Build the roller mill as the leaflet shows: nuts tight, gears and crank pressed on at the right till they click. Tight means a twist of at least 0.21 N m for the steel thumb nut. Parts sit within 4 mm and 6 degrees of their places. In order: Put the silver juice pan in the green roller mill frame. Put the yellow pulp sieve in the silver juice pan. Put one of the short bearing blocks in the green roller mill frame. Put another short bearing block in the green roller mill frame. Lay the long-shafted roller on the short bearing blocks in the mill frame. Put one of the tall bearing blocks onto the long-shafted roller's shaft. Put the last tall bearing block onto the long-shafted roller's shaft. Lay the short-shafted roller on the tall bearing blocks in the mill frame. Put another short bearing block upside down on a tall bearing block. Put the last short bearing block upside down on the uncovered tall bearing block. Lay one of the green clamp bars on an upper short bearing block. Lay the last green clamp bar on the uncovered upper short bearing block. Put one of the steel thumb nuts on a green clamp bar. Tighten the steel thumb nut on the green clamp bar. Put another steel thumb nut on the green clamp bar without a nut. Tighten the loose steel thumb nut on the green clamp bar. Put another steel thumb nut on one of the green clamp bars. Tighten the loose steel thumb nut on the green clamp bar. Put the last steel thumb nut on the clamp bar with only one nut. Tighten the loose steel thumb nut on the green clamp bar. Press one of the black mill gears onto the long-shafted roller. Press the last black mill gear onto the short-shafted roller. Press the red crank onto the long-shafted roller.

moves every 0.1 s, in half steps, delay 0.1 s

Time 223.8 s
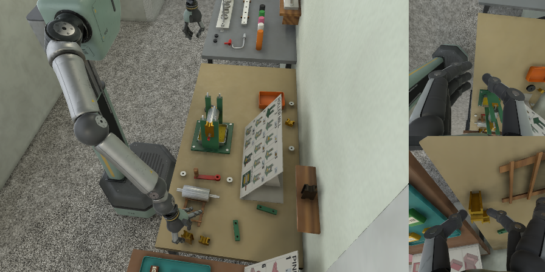C551 R464800367524597490543499590036t500472644i523602629m500526646r477603629e404675403 L472734615500600500599500486020t500520645i523482647m500482647r477482647e430639669

R498508500
hold
hold
hold
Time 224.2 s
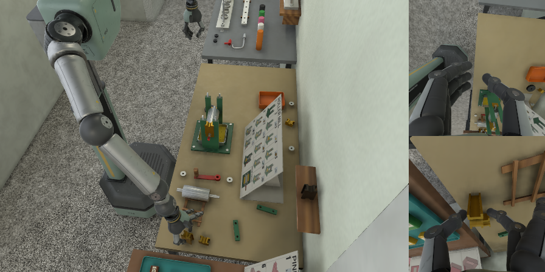C551 R465802367524597490543499590036t500472644i523602629m500526646r477603629e405676403 L472734615500600500599500486020t500520645i523482647m500482647r477482647e430639669

hold
R500500500
hold
R500500500
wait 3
Rt500503500m500497500
Rt500506500m500493500
Rt500509500m500490500
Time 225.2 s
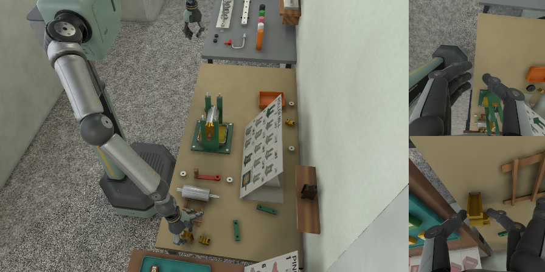C551 R465802367524597490543499590032t500475644i523602629m500524646r477603629e405676403 L472734615500600500599500486020t500520645i523482647m500482647r477482647e430639669

Rt500502500m500496499
Rt500509497i500496503m500487495r500497502
Rt500516494i500494505m500477489r500495505
Rt500521491i500494505m500471485r500494505
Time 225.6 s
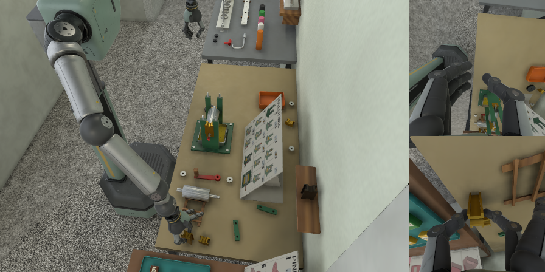C551 R465802367524597490543499590020t500479644i523599632m500517645r477600631e405676403 L472734615500600500599500486020t500520645i523482647m500482647r477482647e430639669

Ri500494505m500473486r500494505
Rt500522491i500494505m500471486r500494505
Ri500493505r500493505
Ri500493504r500493505
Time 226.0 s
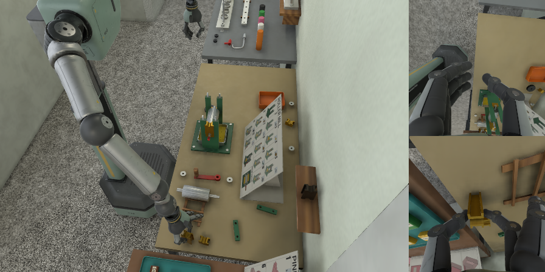C551 R465802367524597490543499590019t500480644i523592638m500517645r477593637e405676403 L472734615500600500599500486020t500520645i523482647m500482647r477482647e430639669

Ri500494504m500470485
Ri500494504r500495503
R494486503i500493504
R489462506i500497502
